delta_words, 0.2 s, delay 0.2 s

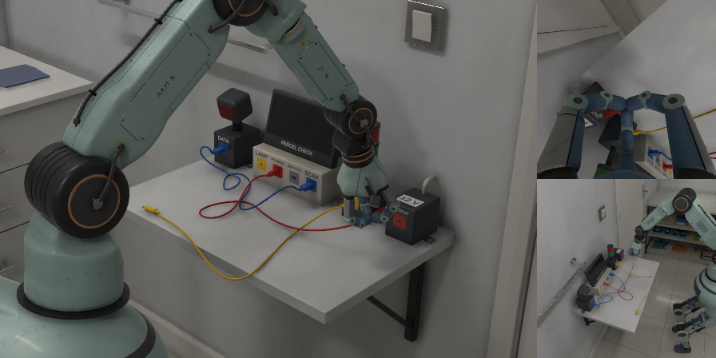R 206 810 1519, 22 96 18, -92 14 36, 3, tips 0 -9 132, 7 3 131, -9 6 132. Base. Camera 1666, 0 43 90, 100 -1 0

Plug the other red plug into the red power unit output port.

R right 33 down 40 near 6 tipaway 1 ccw 9 tipright 1 close 3t500502498i499500500m503498498
